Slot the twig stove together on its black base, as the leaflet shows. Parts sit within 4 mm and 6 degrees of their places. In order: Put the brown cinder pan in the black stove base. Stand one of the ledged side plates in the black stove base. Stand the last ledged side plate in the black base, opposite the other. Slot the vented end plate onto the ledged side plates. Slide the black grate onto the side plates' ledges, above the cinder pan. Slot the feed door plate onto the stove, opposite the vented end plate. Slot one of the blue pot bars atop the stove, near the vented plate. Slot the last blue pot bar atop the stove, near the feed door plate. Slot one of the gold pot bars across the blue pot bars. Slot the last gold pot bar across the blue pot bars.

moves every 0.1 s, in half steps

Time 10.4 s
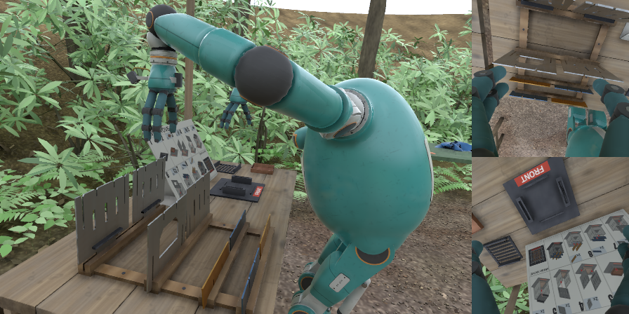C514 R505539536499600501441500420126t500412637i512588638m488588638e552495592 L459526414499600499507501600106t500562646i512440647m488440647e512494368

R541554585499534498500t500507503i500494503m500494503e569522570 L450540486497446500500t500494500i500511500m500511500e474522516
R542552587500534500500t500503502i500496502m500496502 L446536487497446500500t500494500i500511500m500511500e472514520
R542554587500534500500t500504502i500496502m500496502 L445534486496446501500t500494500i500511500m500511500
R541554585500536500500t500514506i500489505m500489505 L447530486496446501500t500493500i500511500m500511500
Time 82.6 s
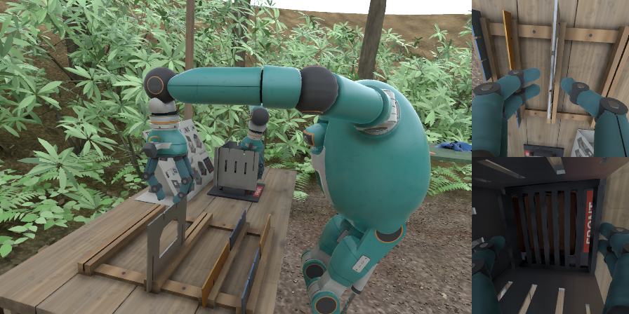C514 R516583535484597518595520477115t500435645i512566647m488567647e531510596 L468557396507600499403507524025t500522645i512480646m488480646e539498392

R506500498t500501500i500497500m500501500
R507500499t500499501i500498500m500498500
R507500499t500510503i500492502m500490502
R504500499t500501500i500499500m500498500
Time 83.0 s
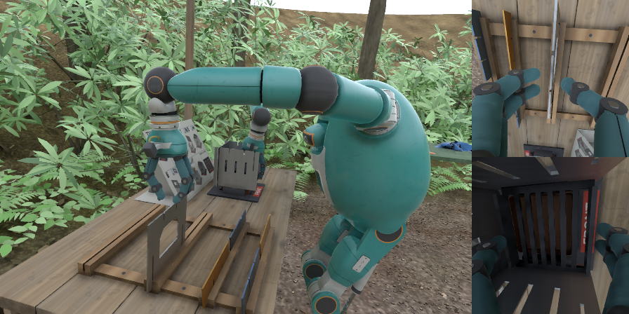C514 R517583535484597518595520477110t500436647i512563647m488564647e531510596 L468557396507600499403507524025t500522645i512480646m488480646e539498392

Rt500510501i500492501m500493501
Rt500496498i500502499m500502499
R496500501t500503500i500498500m500496500
R487500503t500494499i500504499m500503499
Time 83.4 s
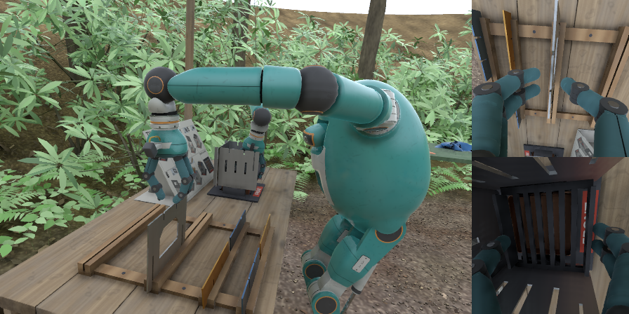C514 R517583534484597518595520477104t500440646i512560648m488561647e531510596 L468557396507600499403507524025t500522645i512480646m488480646e539498392

R483500504
R483500504t500496499i500503499m500503500
R483500504m500501500
R483500504
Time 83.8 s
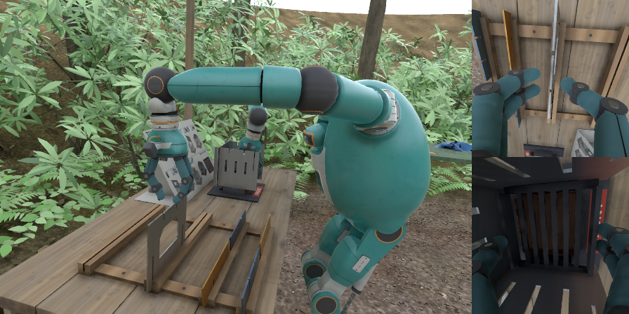C514 R514583535484597518595520477112t500436646i512565646m488565646e531510597 L468557396507600499403507524025t500522645i512480646m488480646e539498392

R488500504500500500500m500498500
R493500503i500498500m500497500
R496500501
R497500500m500497501
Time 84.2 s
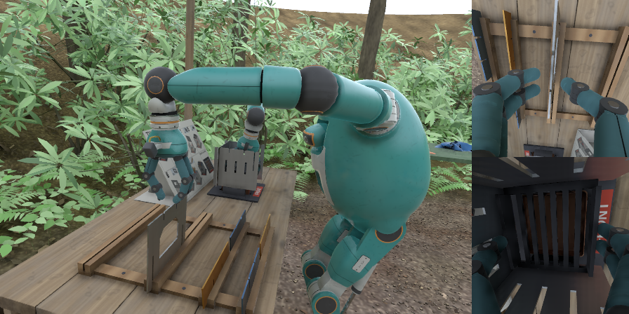C514 R512583536484597518595520477111t500436646i512564646m488564646e531510597 L468557396507600499403507524025t500522645i512480646m488480646e539498392

Ri500498501m500497501
hold
hold
R506494498 L500516500499502498500t500496500i500504500m500504500
R510482497 L499532498
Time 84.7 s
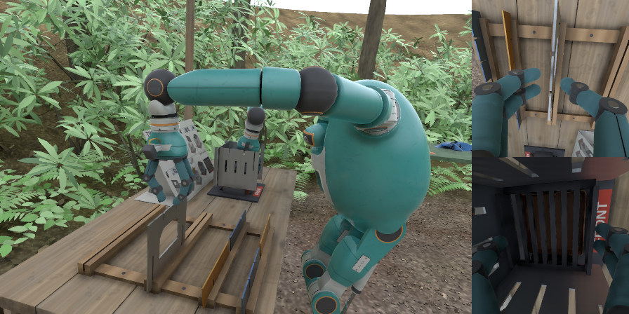C514 R513582535484597518595520477110t500436646i512563647m488563647e531509597 L468560396507600498403507525022t500520645i512481646m488481646e539498392

R509456498i500499500 L499540498t500496500i500504500m500504500
R503430500i500501500m500501500e503452503 L500538500t500496500i500504500m500504500
R500416500 L501536502t500496500i500504500m500504500
R501412504 L500532500t500496500i500504500m500504500
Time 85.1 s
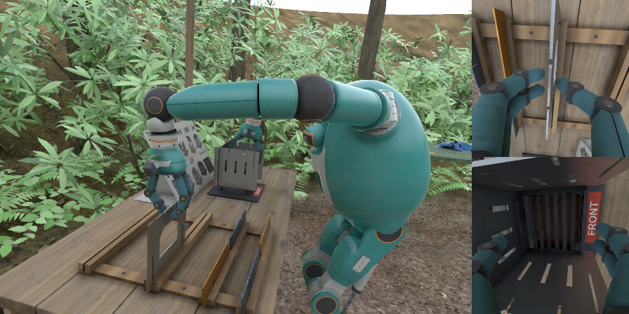C514 R513567535484597518595520477110t500436646i512563647m488563647e532501598 L468568396507600498403508525012t500515645i512486646m488486646e538502392

R502408512499500498500 L500520500t500496500i500504500m500505500
R503410523497500497500 Lt500496500i500504500m500505500
R508416545495500497500 Lt500496500i500504500m500505500
R513428567490500498500 Lt500496500i500505500m500505500
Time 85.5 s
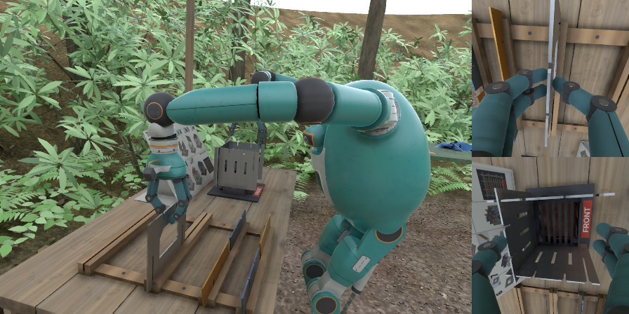C514 R515548543485598515596518477110t500436646i512563647m488563647e537491605 L468570396507600498403507525003t500511645i512490646m488491647e538503392

R515442586487500497500 Lt500496500i500505500m500505500
R517454597486502496500e589478595 Lt500500501i500505500m500501500
R518458601485500494500 Lt500496498i500503498m500504498
R518458601483500495500 Lt500486493i500509495m500510495
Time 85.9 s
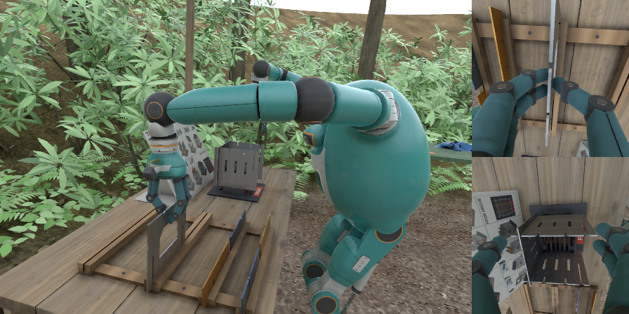C514 R518538561488599505596513475110t500436646i512564647m488563647e557486625 L468569396507600498403507525000t500510646i512493647m488493647e538503392

R519460603483500495500 Lt500477487i500515492m500517492
R519458603483500495500 Lt500476486i500517491m500518491
R519458603485498494500 Li500518491m500519490
R518458601485498494500
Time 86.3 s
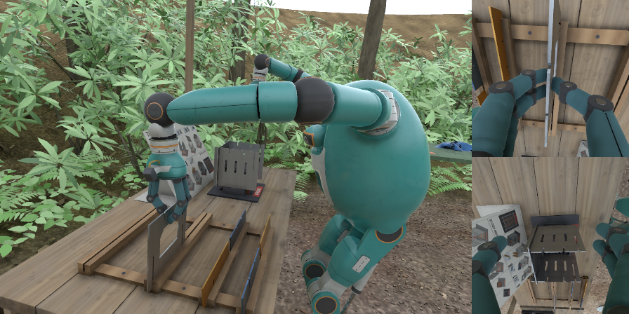C514 R523528586492599490596505474110t500436646i512564647m488563647e581485638 L468570396507600498403507525000t500508645i512493646m488494646e538503392

R518460601485498494500
R517462597486498496500
R514480578490498498500
R510500554494500499500
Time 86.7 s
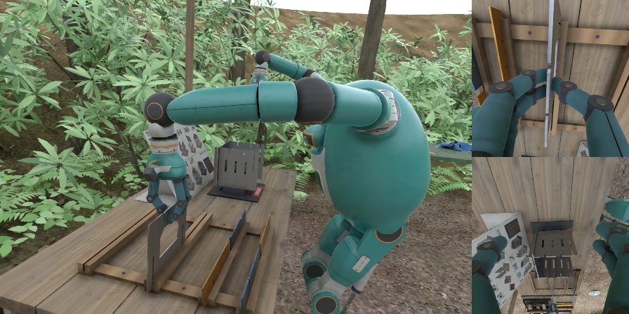C514 R527522604494598480597501475110t500436646i512564647m488563647e597484641 L468570396507600498403507525000t500508645i512493646m488494646e538503392

R504506527499500498500
R502504509
R500502500
R500500500500500500500
hold
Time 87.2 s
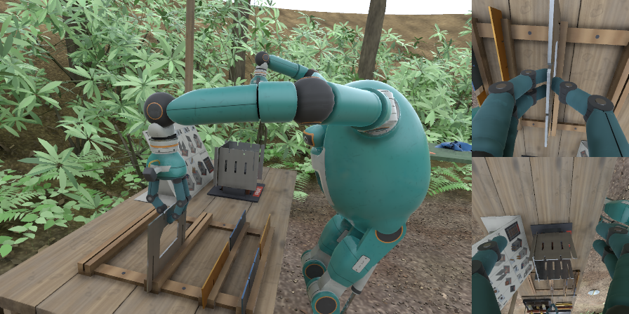C514 R527523606495598480597500475110t500436646i512564647m488563647e599484641 L468570396507600498403507525000t500508645i512493646m488494646e538503392

L500496500
L500482500
L500462503
L502438509
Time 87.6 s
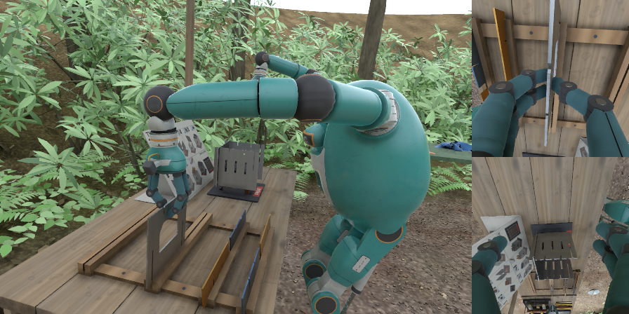C514 R527523606495598480597500475110t500436646i512564647m488563647e599484641 L468565396507600498403507525000t500508645i512493646m488494646e538501392

L505418516e506460501
L510414525e508456501
L515418537
L521426552
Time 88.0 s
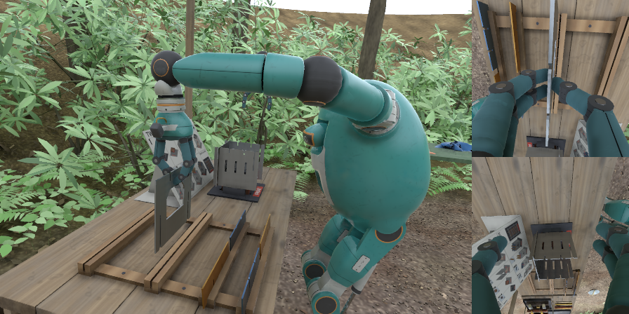C514 R527523606495598480597500475110t500436646i512564647m488563647e599483641 L471547403507600498403507525000t500508645i512493646m488494646e540493391

L527436563
L531444573
L534454580
L536462586
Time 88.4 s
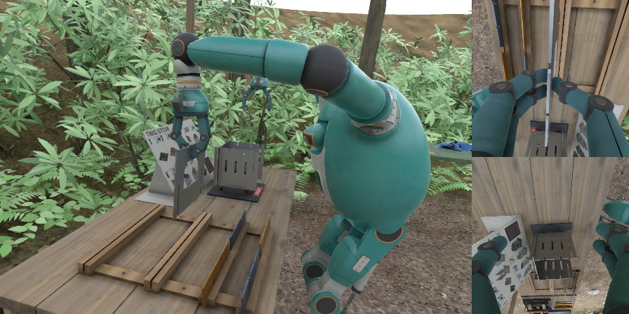C514 R527523606495598480597500475110t500436646i512564647m488563647e599483641 L478536419507600498403507525000t500508645i512493646m488494646e542488391

L537468591
L540474594
L540478594e491480518
L540478594
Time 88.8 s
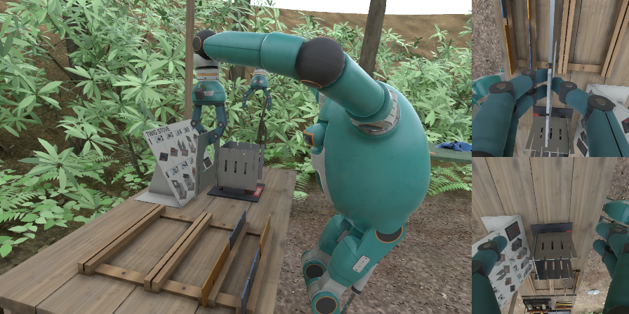C514 R527523606495598480597500475110t500436646i512564647m488563647e599483641 L487532439507600498403507525000t500508645i512493646m488494646e541484394

L540478594
L540476594502498499500
L540474594
L540472594
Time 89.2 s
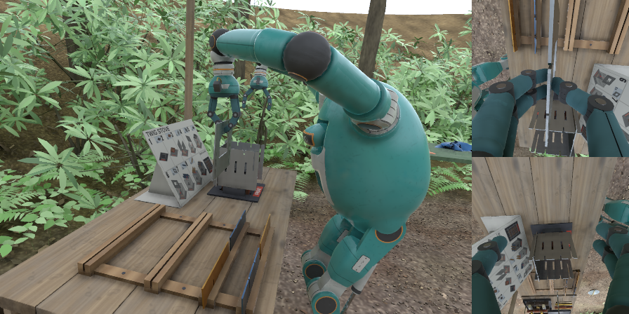C514 R527523606495598480597500475110t500436646i512564647m488563647e599483641 L496527460508600498403508524000t500508645i512494646m488494646e536481401

L540470594500500500500
L538468592
L539466589e478472559
L540466591e482470561
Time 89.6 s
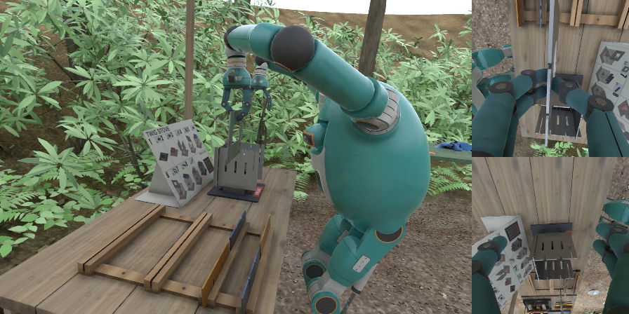C514 R527523606495598480597500475110t500436646i512564647m488563647e599483641 L505520480507600498403508524000t500508645i512493646m488494646e531476413

L538468592e482474566
L538472592e484474572
R500502500 L540480594e485480574
L541480595e490478577
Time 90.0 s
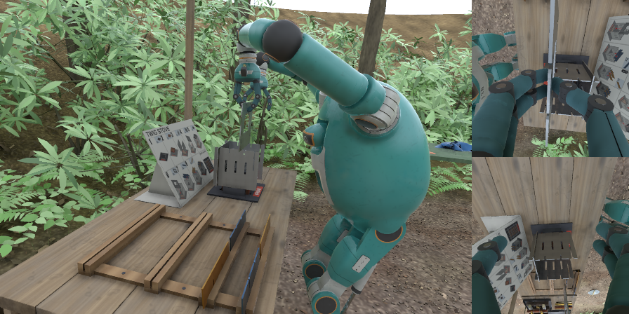C514 R527523606495598480597500475110t500436646i512564647m488563647e599483641 L513515501507600498403508524000t500508645i512494646m488494646e527471428

L541488595e491484582
L538490592e497484579
L538496588e500488577
L534500580501498502500
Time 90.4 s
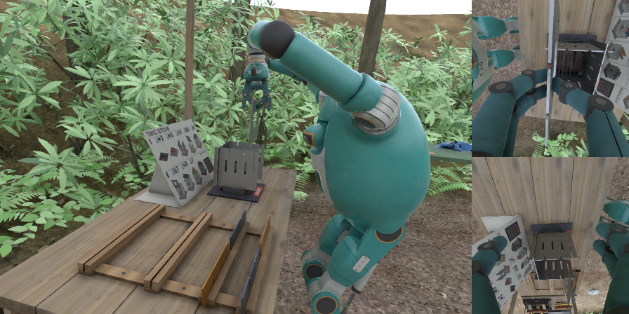C514 R527523606495598480597500475110t500436646i512564647m488563647e599483641 L522514521508600498403508524000t500508645i512494646m488494646e526468446

L531508570
L525514557
L517522540
L510522522
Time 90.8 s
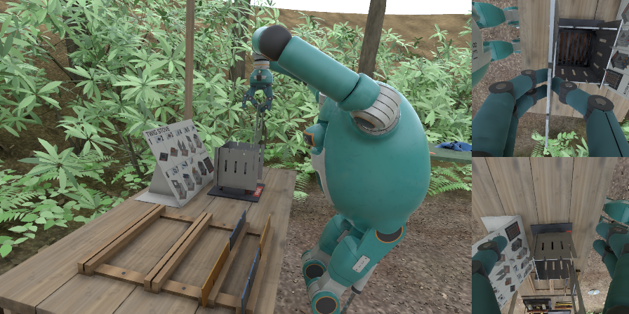C514 R527523606495598480597500475110t500436646i512564647m488563647e599484641 L527519532507600498403508523000t500508645i512493646m488494646e526468458

L503518510
hold
L500500500
hold
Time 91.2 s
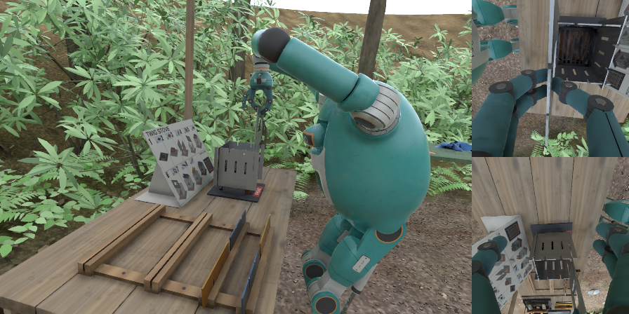C514 R527523606495598480597500475110t500436646i512564647m488563647e599484641 L527521533507600498403508523000t500508645i512493646m488494646e526469460

hold
L502498499
L503502497500502500500
L505504496
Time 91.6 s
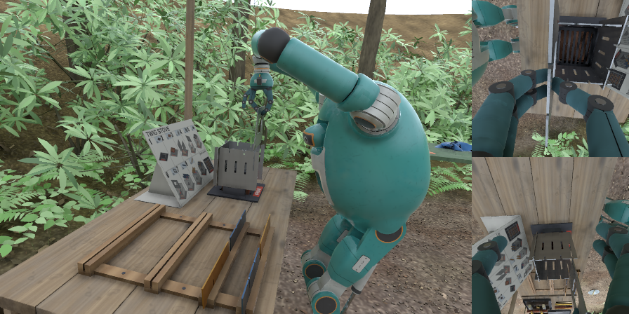C514 R527523606495598480597500475110t500436646i512564647m488563647e599484641 L528522532507600498403508524000t500508645i512493646m488494646e526470459

L505508496
L503514497
L502520499
L500530500500502500500
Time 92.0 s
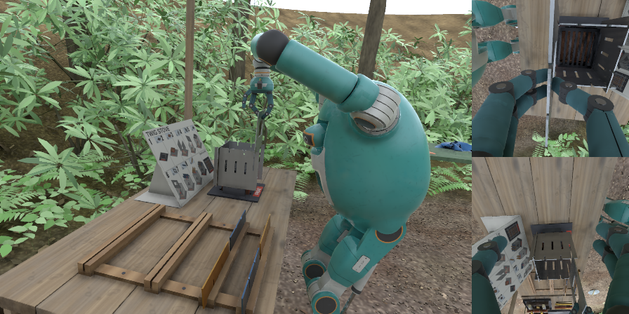C514 R527523606495598480597500475110t500436646i512564647m488563647e599484641 L528525532507600498403508524000t500508645i512493646m488494646e525471459

L498540501
L497548500
L499550498
L500546500
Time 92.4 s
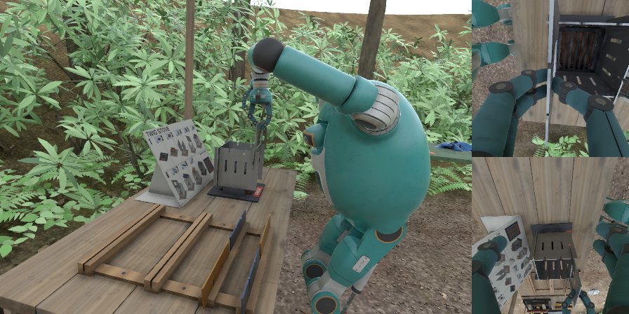C514 R527523606495598480597500475110t500436646i512564647m488563647e599484641 L528537532507600498403508525000t500508645i512493646m488494646e523476458

L500540500
L500536500
L500532500
L500536500
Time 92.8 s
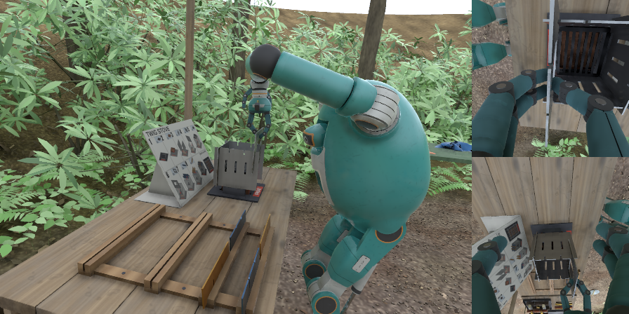C514 R527523606495598480597500475110t500436646i512564647m488563647e599484641 L527546532507600498403508525000t500508645i512493646m488494646e521481459

L502540499
L500546500
L500550500
L502548499
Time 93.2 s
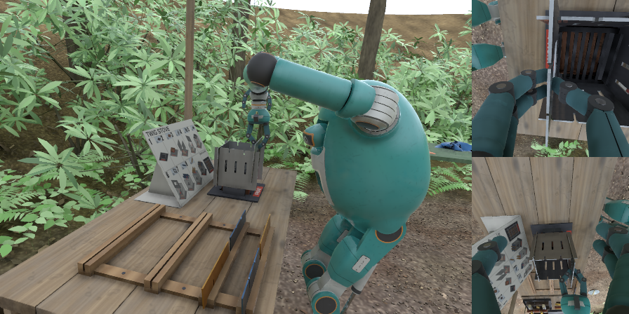C514 R527523606495598480597500475110t500436646i512564647m488563647e599484641 L527557532507600498403508525000t500508645i512494646m488494646e519486459

L503542500
L503530500
L503518500
L502506499
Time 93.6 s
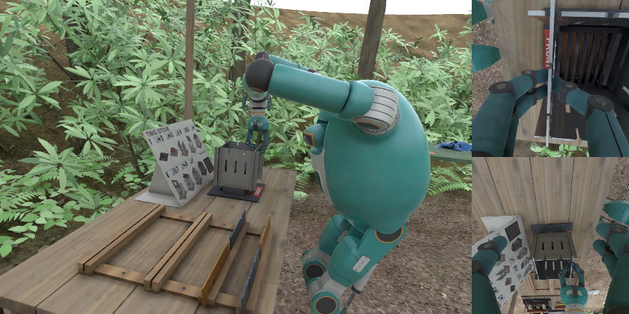C514 R527523606495598480597500475110t500436646i512564647m488563647e599484641 L527563532507600498403508525000t500508645i512494646m488494646e519490460

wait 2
L503498500
L503500500t500483491i500513494m500514494
Lt500494497i500505498m500505498
L502502499t500501500i500499500m500499500
L502502499t500502500i500498500m500498500
L502496499t500502500i500496500m500496500
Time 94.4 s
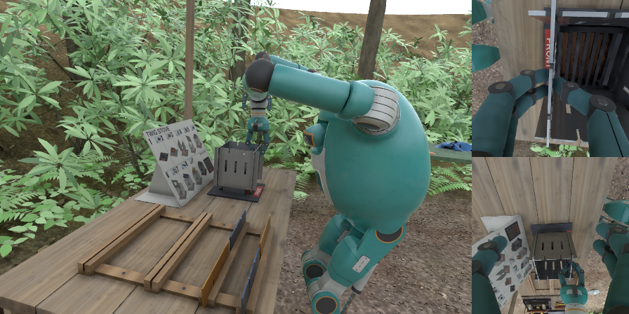C514 R527523606495598480597500475110t500436646i512564647m488563647e599484641 L527563532507600498403508525001t500510645i512492646m488493646e519491460

L500466497t500503500i500496500m500496500
L499434493t500512499i500488500m500488500e508458488
L497424471t500512499m500489500
L496432447t500508500
